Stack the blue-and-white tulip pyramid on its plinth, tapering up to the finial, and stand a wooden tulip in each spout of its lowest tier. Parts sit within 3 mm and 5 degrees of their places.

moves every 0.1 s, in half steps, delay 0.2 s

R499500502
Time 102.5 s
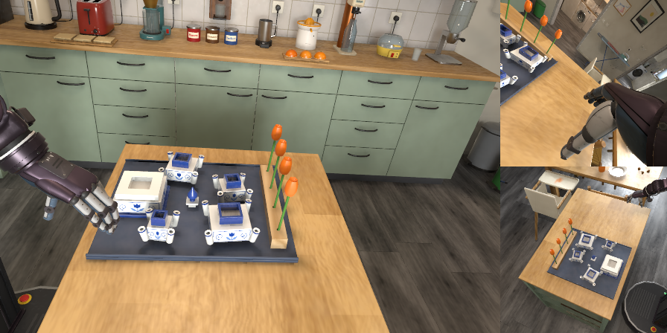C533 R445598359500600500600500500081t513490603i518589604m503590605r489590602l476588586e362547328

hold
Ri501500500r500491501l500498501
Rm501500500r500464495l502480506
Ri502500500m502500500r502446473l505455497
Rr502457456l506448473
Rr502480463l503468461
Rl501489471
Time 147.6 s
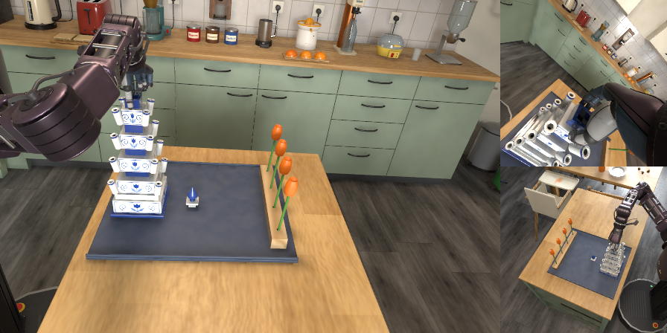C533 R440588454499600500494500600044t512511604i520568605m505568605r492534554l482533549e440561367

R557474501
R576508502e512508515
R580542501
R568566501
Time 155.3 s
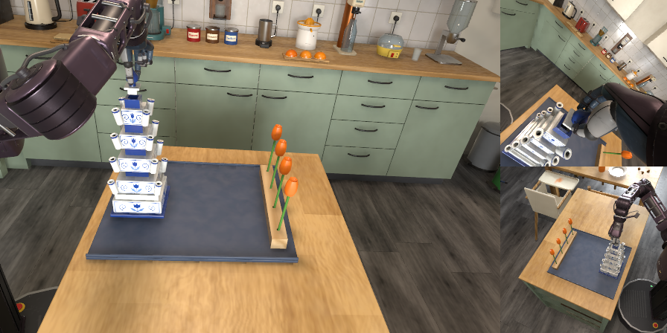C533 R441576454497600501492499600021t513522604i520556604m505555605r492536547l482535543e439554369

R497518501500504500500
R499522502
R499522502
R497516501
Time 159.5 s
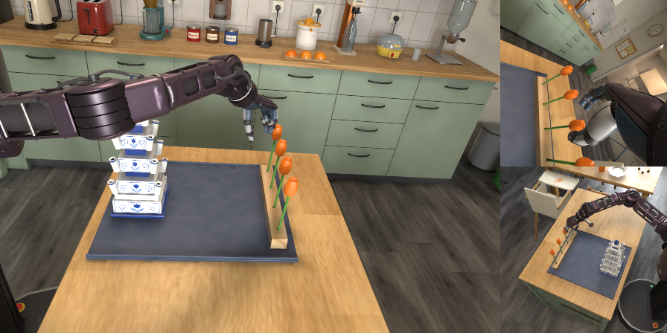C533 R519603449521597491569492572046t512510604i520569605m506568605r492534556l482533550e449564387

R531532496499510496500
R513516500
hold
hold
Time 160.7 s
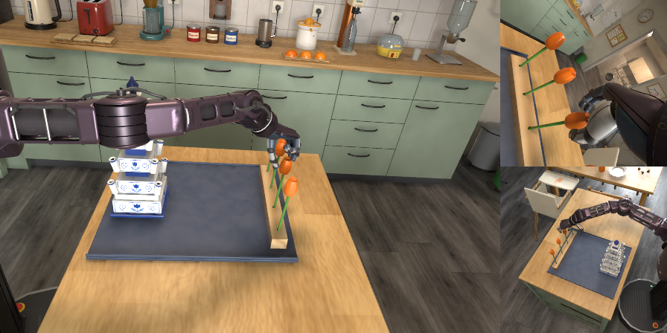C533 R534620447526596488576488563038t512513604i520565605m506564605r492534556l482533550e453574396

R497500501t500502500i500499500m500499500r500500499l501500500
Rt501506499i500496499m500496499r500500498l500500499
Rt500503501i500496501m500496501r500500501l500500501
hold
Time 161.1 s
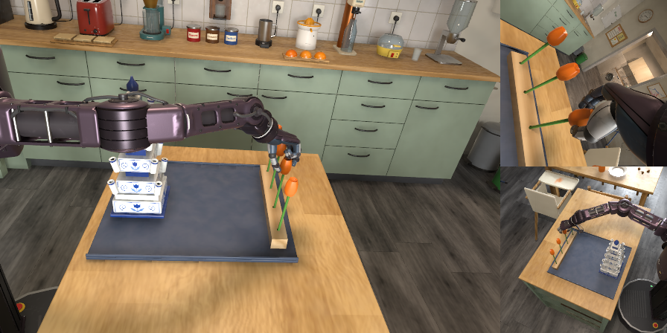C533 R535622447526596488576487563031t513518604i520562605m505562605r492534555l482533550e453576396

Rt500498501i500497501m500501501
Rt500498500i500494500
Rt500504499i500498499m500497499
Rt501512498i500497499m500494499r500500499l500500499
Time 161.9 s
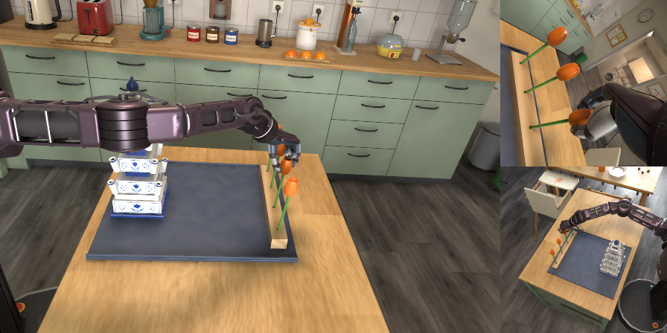C533 R535622447526596488576487563025t513520605i520558605m505559605r492534554l482533549e453576397

R497460501r500500498
R498450499i499495499r500500498l500500498
R498446499t500512497r500500498e498472506
R498448499
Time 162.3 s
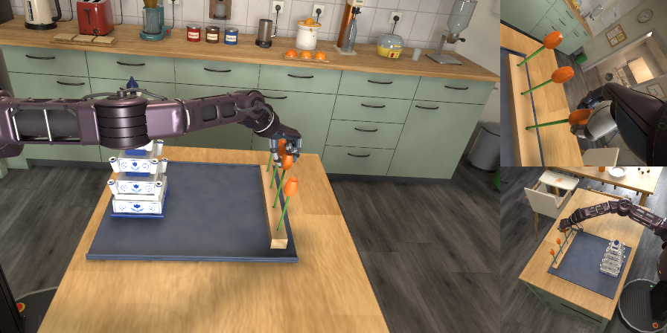C533 R535617447526596488576487563025t513520605i520557606m506559605r492534551l482533547e453574396

R497464501r500500498l500501498
R497482501
hold
Rt501511497r500501499l500501498
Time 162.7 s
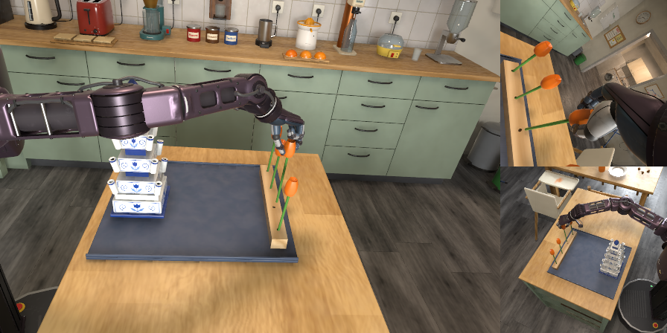C533 R535609447526596488576487563025t513521605i520557606m506559605r492533549l482534545e452569397

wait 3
Rr499501499
hold
R496496499
hold
hold
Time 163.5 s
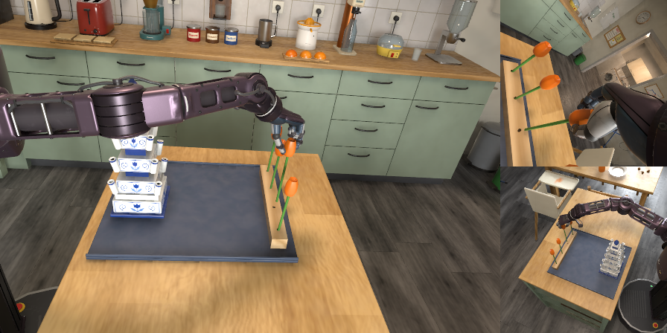C533 R535608447526596488576487563025t513520604i520557606m506559605r491535547l482535543e452569397

hold
R472494537496486499500
R444488571494470498500
R425482590494462498500
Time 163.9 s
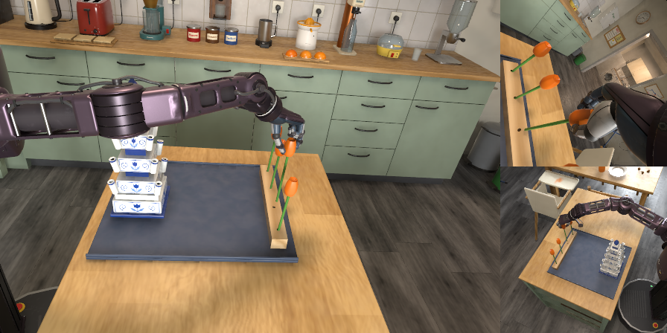C533 R535608447526596488576487564025t513520604i520557606m506559605r491535547l482535543e452569397

R421482589494460500500e496482505
R419484583494460500500t501514497i499494498m499493498r500501499e497480509
R418484579494460500500t502515496i499493498m499492497
R417484572494460500500t502516496
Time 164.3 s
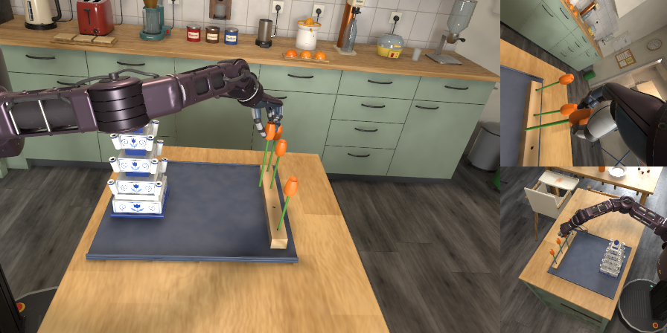C533 R521605464530595491557490581025t513520604i520557606m506559605r491535547l482535543e452567397

R415482565492460499500
R413484558492460499500t501516496
R411484553494460500500
R410482548494460500500e495484507
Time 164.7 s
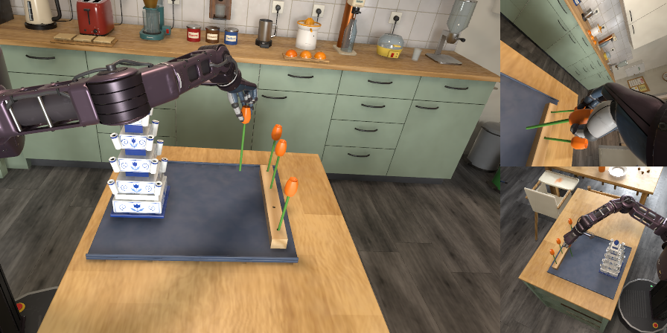C533 R505602477533594494533494594025t513521604i520557605m505558605r491536547l482535543e451564399

R408482543494460500500e495482507
R406484536494460500500e496486505
R404484531494458500500e497490503
R405484523492460499500
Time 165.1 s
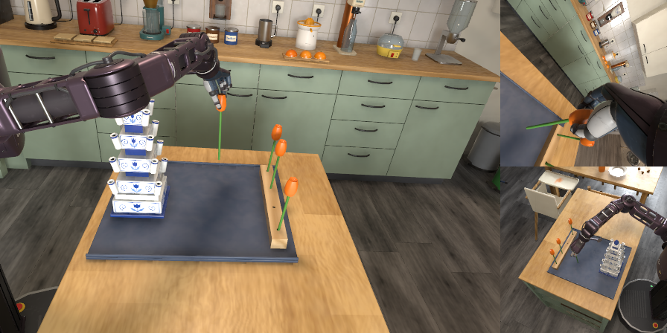C533 R487599486535594500506498600024t513521604i520557605m505558605r491536547l482535543e450561401

R403482516492460499500
R400484511492460499500
R398484506494460500500
R398484499493460502500t500515496e495486496
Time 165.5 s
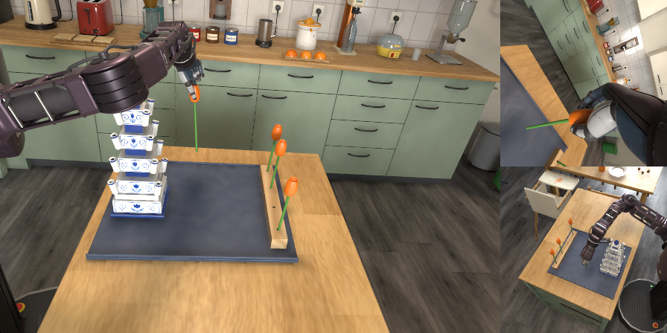C533 R468596490535594504478503598024t513521604i520557605m505558605r491536547l482535543e450558401

R396484492493460502500
R394486487492460499500
R392490482492460499500
R390490475492458499500e495488496
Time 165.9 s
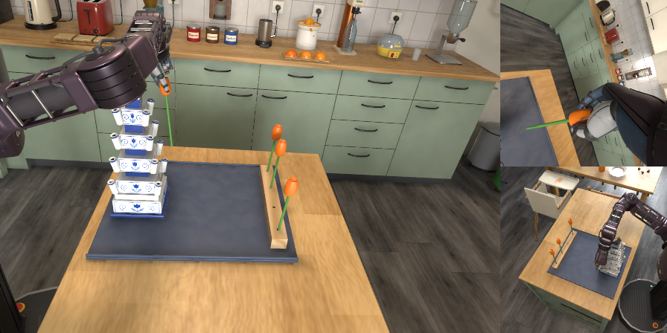C533 R449593489534594510453508588025t513521604i520557605m505558605r491536547l482535543e449556401

R393490472493460502500e495488496
R404492472493466502500e494486498
R420494473494472500500
R433498474496476501500
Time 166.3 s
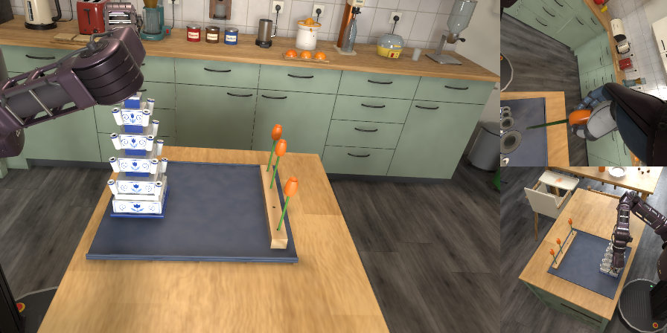C533 R428591484531594514431513571024t513521604i520557605m505558605r491536547l482535543e448554400

R446502474496480501500
R468504482497488501500
R488506491
hold
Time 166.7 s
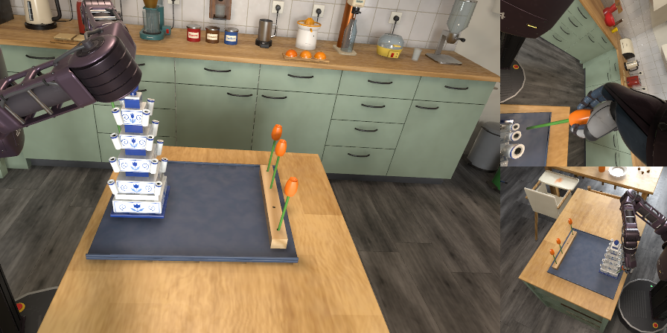C533 R415591478530594516421515559024t513521604i520557605m505558605r491536547l482535543e447552399

R499504502
hold
hold
hold
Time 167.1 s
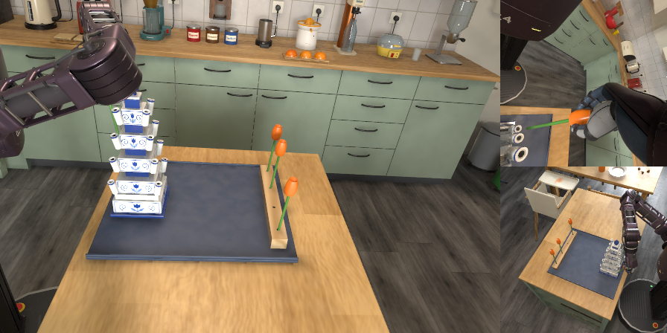C533 R415592478529594516420515558024t513521604i520557605m505558605r491536547l482535543e447553399

Rt499515496
hold
R499500502
hold
hold
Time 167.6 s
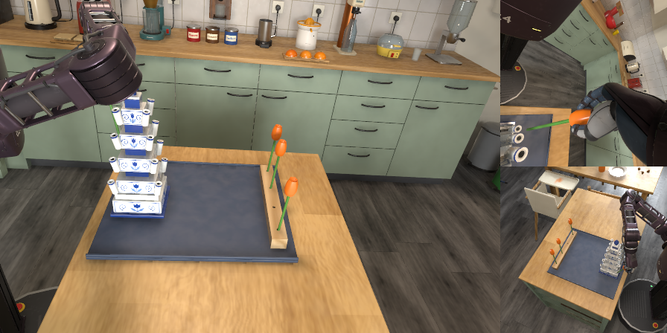C533 R415592478529594516420515558024t512521604i520557605m505558605r491536547l482535543e447553399

hold
R494508494496500501500
R493514485494500500500
R495516485494500500500t502515496
R496514492
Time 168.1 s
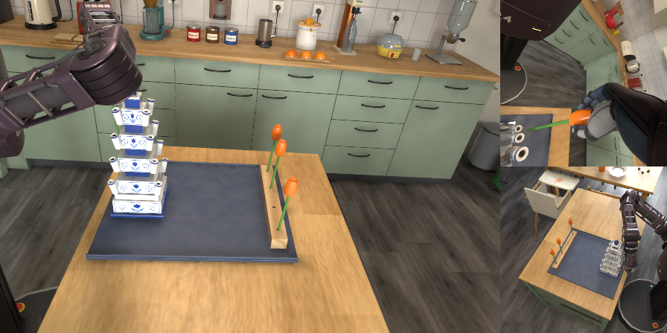C533 R415592477529594515420515558024t511521604i520557605m505559605r491536547l482535543e447553399

R498512499
R499510502
R500508500
R500508500
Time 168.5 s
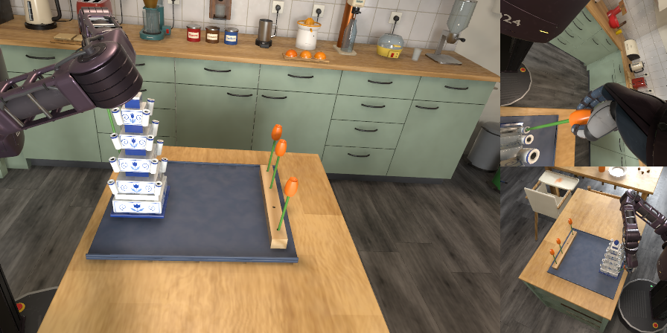C533 R415595475529595513420516558024t512521604i520557605m505559605r491536547l482535543e448554398

R500506500
hold
R497502501
hold
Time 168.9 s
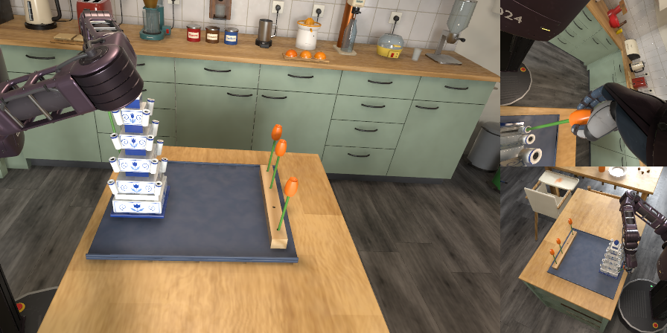C533 R415597475529595513420516558024t512521604i520557605m505559605r491536547l482535543e448555397

hold
hold
R500516500e499502496
R501530496
R504536495
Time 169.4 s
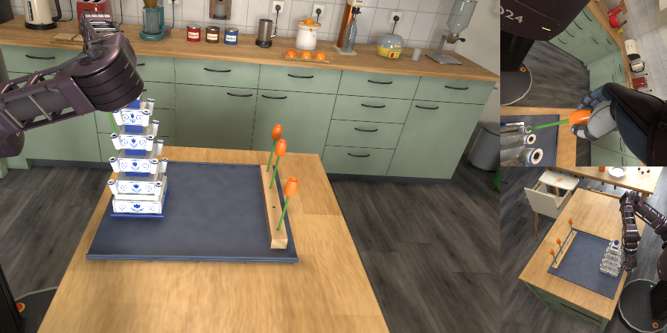C533 R415597475529595513420516558024t512521604i520557605m505559605r491536547l482535543e448555397

R504532495
R503522499
R500510500
hold
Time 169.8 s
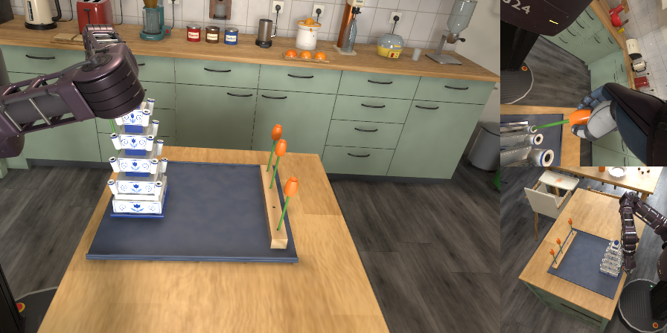C533 R416604473529595513420516558024t512521604i520557605m505559605r491536547l482535543e449558396

hold
R497500501
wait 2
Rt501508498i500496499m500496499
R497498501t501500500i500499500m500499500
Rt500498500i500502500m500502500
Rt500496500i500505500m500505500
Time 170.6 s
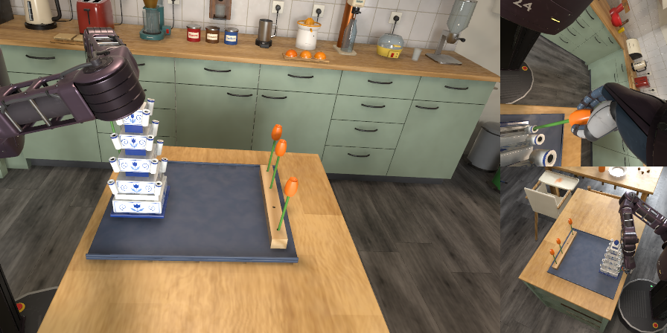C533 R416605473529595513420516558025t512520604i520557605m505559605r491536547l482535543e449559396

Rt500493500i500508500m500508500r500500501l500500501
Rt500494500m500506500r500498505l500498504
Rt500497500m500502500r500499504l500499503
Rr500498504l501499505
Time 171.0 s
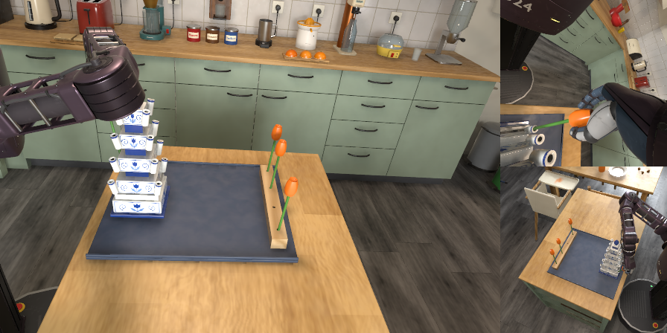C533 R416605473529595513420516558037t512515605i520563605m505565605r491536547l482535543e449559396

R496492501r500499504
R492478499l501499503
R488468498r500501503
R486464497r500500502l500500501
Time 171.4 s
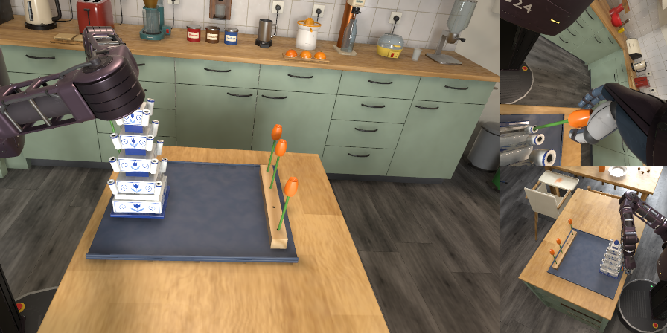C533 R416604473529595513420517558040t512513605i520566605m505566605r491533553l482533548e449559396

R496460501501504498500t500497500i500503500m501503500r500500501l500500501
R514454507503510499500
R538454514505516498500m500503500e491482488
R558468521507522498500e494490487
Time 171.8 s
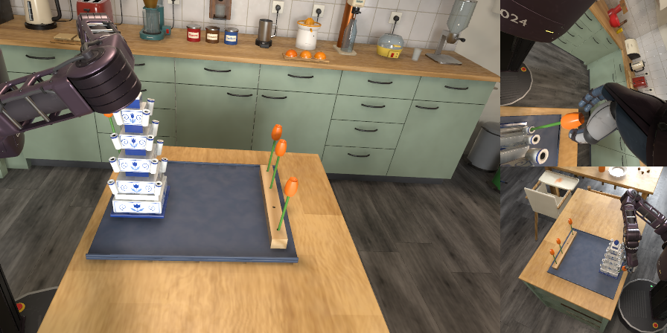C533 R415596473530595513421517559043t512512605i520567605m505567605r492534555l482533550e448555395

R578480526510526497500e498498489
R594488530512532496500e502506490
R605490527513536494500e503510492
R609490522513536494500e503510492
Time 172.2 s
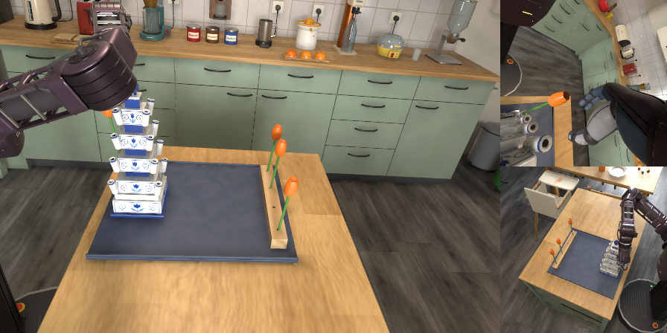C533 R428590477533594513431514572046t512510605i520568605m505569605r492534555l482533550e447553393

R610490519513538494500e502508494
R611490517515538495500e501506496
R609496512513538494500
R608502507513538494500
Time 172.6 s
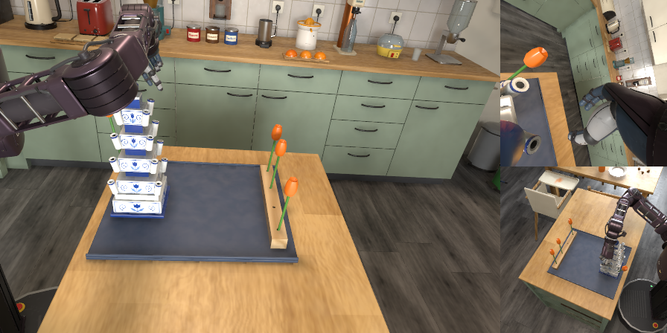C533 R450588481538592512452508587046t512510605i520568605m505569605r492534555l482533550e447555392

R606516502513536494500
R605526498513536494500
R603536491513536494500
R604540489513536494500e507524498
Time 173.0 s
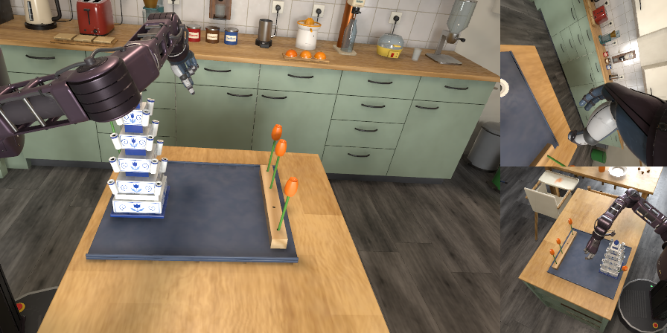C533 R472590482544589510475501597046t512510605i520568605m505569605r492534555l482533550e448558392

R604542484513536494500e506522500
R603540480513536494500
R602540475513536494500
R604542472513536494500
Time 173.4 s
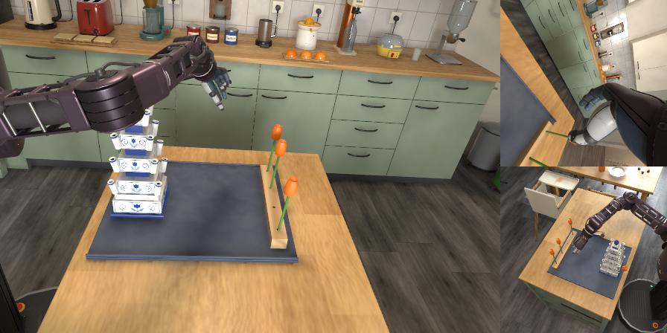C533 R493597480548588506499494600046t512510605i520568605m505569605r492534555l482533550e450563392

R598540470513534494500
R593538468513532494500
R583538470510528495500
R573542475508522496500
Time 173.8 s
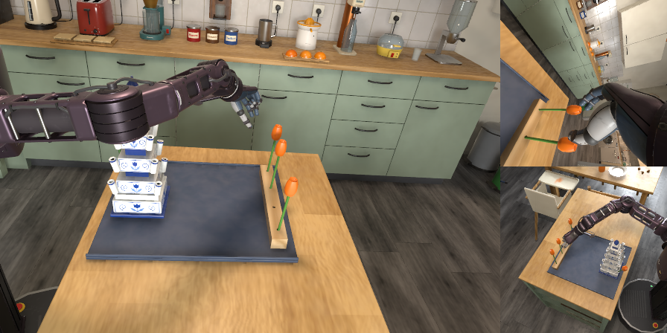C533 R514605474551586502522485596046t512510605i520568605m505569605r492534555l482533550e452569394

R552536485505514498500
R528522493
R506508500
hold
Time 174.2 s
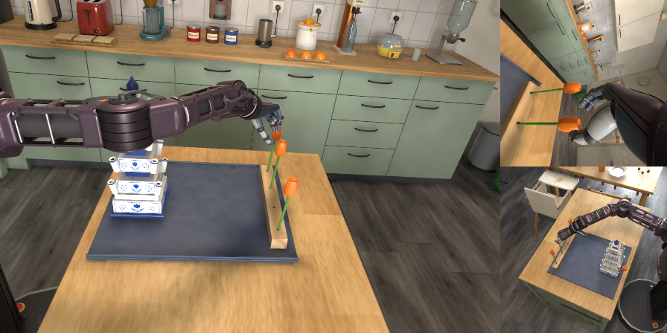C533 R527613469552585499535480592046t512510605i520568605m505569605r492534555l482533550e453576398

hold
hold
R510520502e499508508
R521538501t501506500i500495500m500495500e504520523
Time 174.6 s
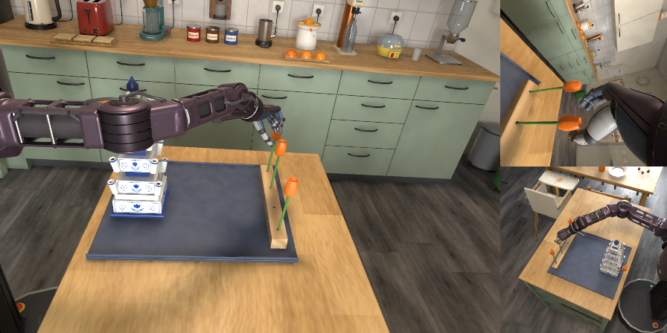C533 R527613469553585499535480591046t512510605i520568605m505569605r492534555l482533550e453577398

R525544501
R519536500i500495500m500495500
R511520500501502498500t500503500i500498500m500499500
Rt500508498i500496499m500496499r500500498l500500499
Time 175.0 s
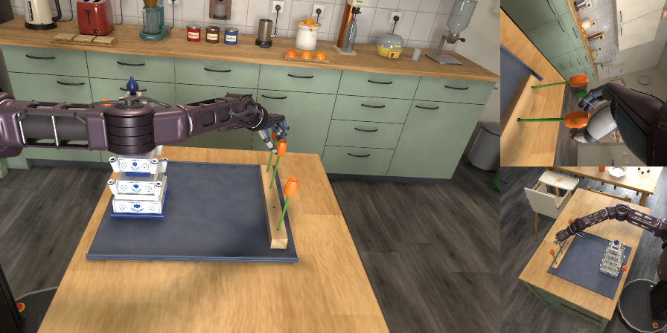C533 R532620469552585499535480592037t513515605i520564605m505565605r492534555l482533550e454580401

Rt500502500i500498500m500499500r500501500l501500500
Rt500503500i500495500m500495500r500500501l500500501
Rt500502501r500500501l500500501
Ri500495500m500495500
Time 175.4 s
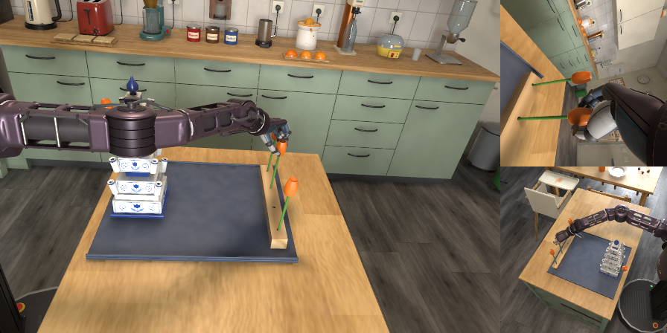C533 R533622469553585499535479591030t513519604i520561605m505562605r492534555l482533550e454582403

Rt500501500i500499500m501500500
Rt501507498i500497499m500498499r500500499l500500499
Rt501513497i499495499m500495498r500500497l501500498
R497498501t501515496i499493498m500493498
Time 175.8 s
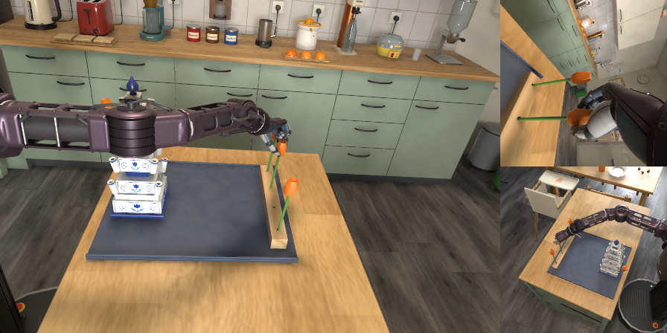C533 R533622469553585499535479591028t513519605i520559606m505560605r492534556l482533550e454582403

R497488501l501500498
R497476501t501514496i499491498m500492498r500500498l501500498
R497462501i499492498r500500498
R498452499r500500498l500500498
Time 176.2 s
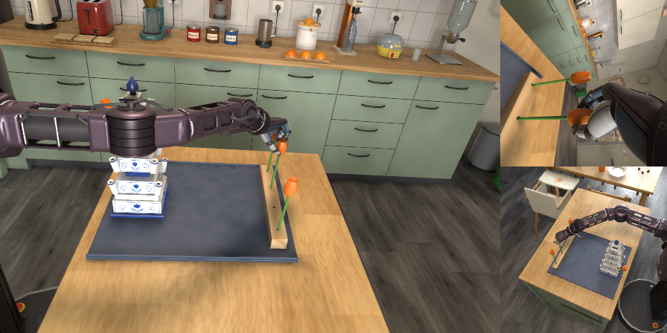C533 R533621469553585499535479591025t513521604i520558605m506559605r492534553l483533548e454582403

R498446499
R498448499t502515496r500500498l500500498
R497464501
R497482501
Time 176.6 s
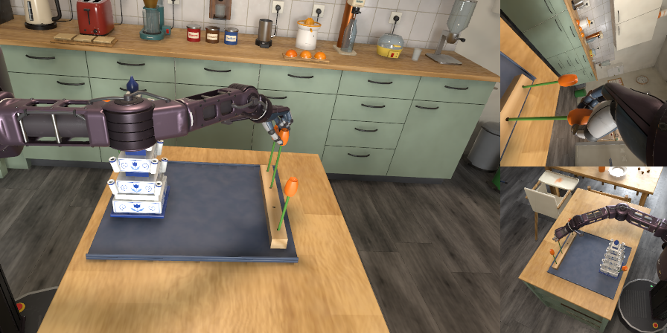C533 R533612469553585499536479591025t513521604i520558605m506558605r492533551l482533546e454578403

Rr500501498l500501499
hold
hold
hold
Rr500501499l500501499
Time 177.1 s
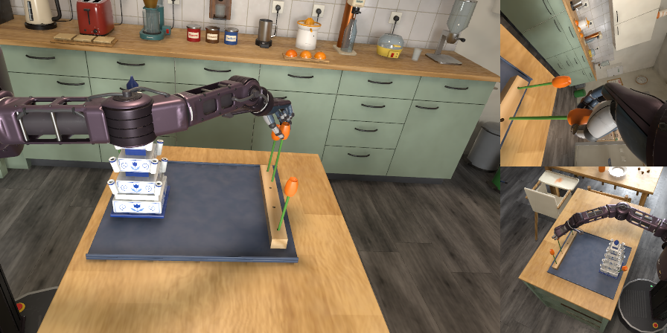C533 R533609469553585499535479591025t513521604i520558605m506558605r492534548l482534544e454576403

R496498501
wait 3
R466490507497484501500
R436480511496470505500
R419474513495462507500e492484452
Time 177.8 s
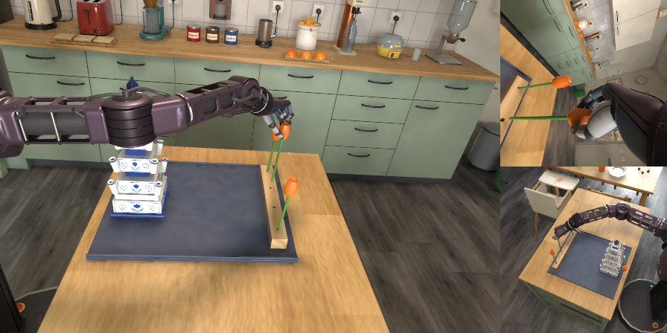C533 R533608468553585499536479591025t513521604i520558605m506558605r492535547l482535543e454576403

R416476514495462507500
R417476517495462507500
R417478517495462507500
R417478517495462509500
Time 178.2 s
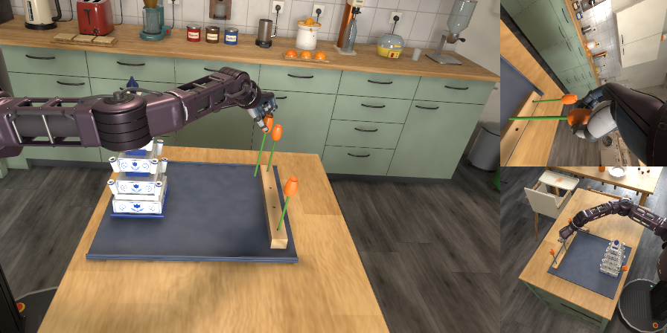C533 R520605471550587508515483597025t513521604i520558605m506558605r492535547l482535543e453574395

R418478515497462509500
R418476515497462508500
R417476517495460507500
R417478517495460507500e498488499
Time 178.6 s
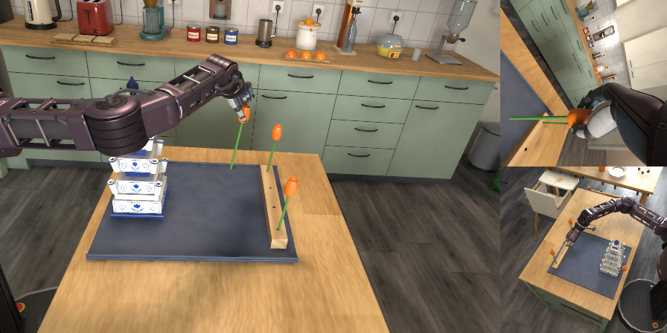C533 R504601474542589517491486599025t513521604i520558605m506558605r492535547l482535543e452573391

R417478519495460509500e497490501
R417478517495462509500
R417476517495462509500
R420478516495462507500
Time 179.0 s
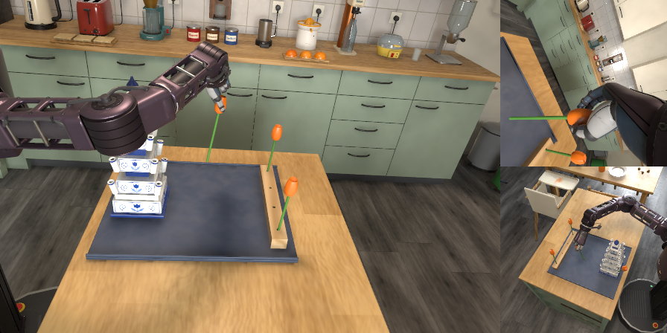C533 R488596477533591524467487593025t513521604i520558605m506558605r492535547l482535543e451572389

R422478516495462507500
R427482514495466507500
R438488512498472506500
R461496507499484504500
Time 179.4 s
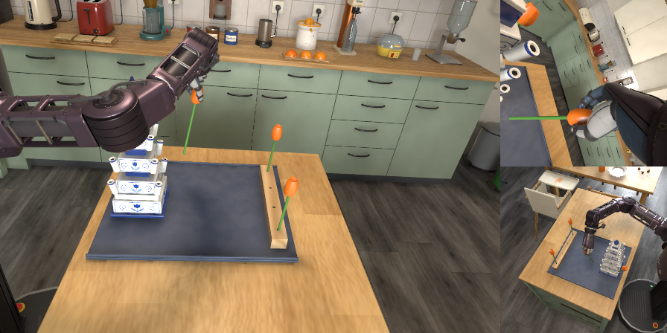C533 R473592480522593528444488582025t513521604i520558605m506558605r492535547l482535543e452571392

R480504501
hold
R496504499e499498496
Re499494497
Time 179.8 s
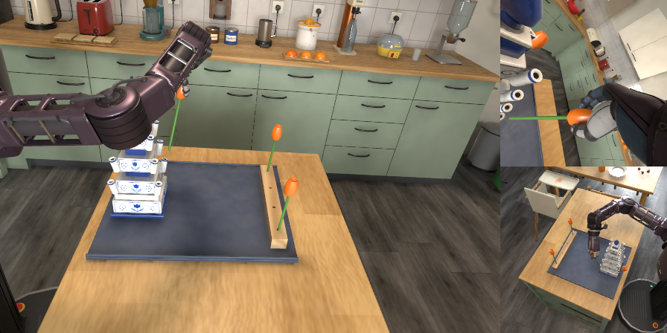C533 R464591481516594529435488575025t513521604i520558605m506558605r492535547l482535543e452571394

R497500501
hold
hold
hold
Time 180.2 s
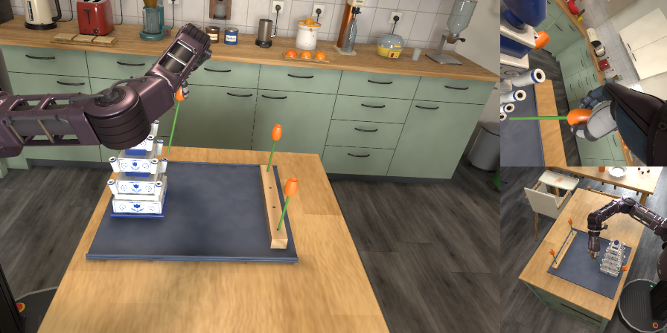C533 R464592481516594529435488575025t513521604i520558605m506558605r492535547l482535543e452571393

R491506495500498500500
R485514488497498501500
R487516489
R491514495
R494510500
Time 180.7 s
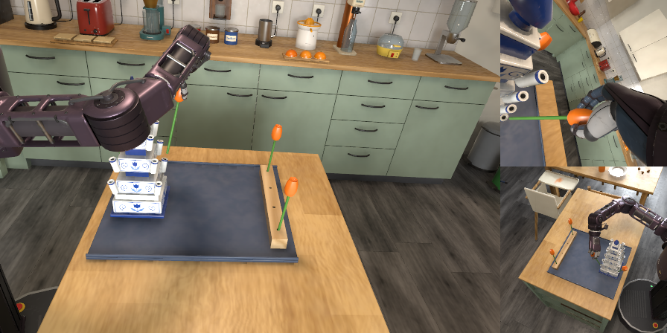C533 R463593479515594529434488574025t513521604i520558605m506558605r492535547l482535543e452572392

R496510501
R496508501
R496508499
R496506499
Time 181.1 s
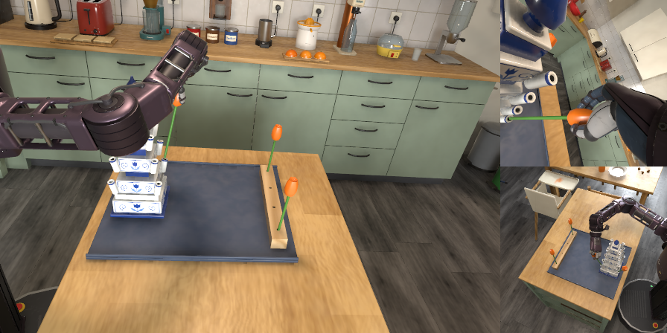C533 R462595479515595528434488574025t513521604i520558605m506558605r492535547l482535543e452573391

R496504499
hold
hold
hold
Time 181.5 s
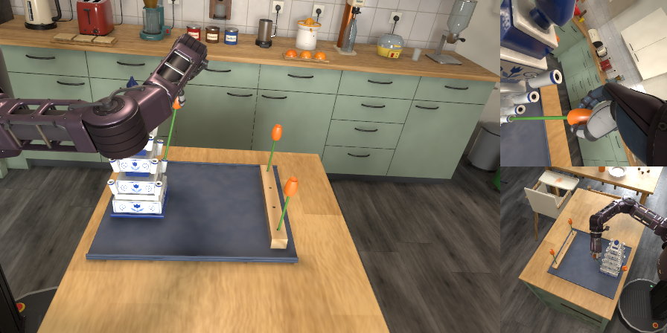C533 R462597478515595528434488574025t513521604i520558605m506558605r492535547l482535543e452574390

hold
R494516498
R489530494499500502500
R490538492
R491532495
R492520497
